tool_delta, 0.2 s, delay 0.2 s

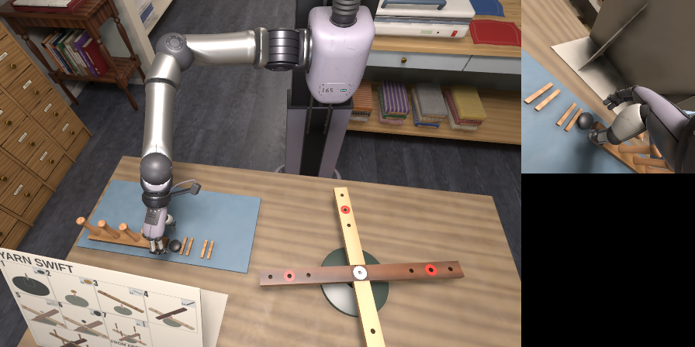R -271 679 267, 0 100 0, -26 0 -97, 49, tips 12 8 105, 20 70 106, 6 70 106, -8 34 55. Base. Camera 756, -4 83 56, 100 5 0

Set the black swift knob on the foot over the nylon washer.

R502499535500500500501t500500500i500500500m500500500r500500500 B500500500
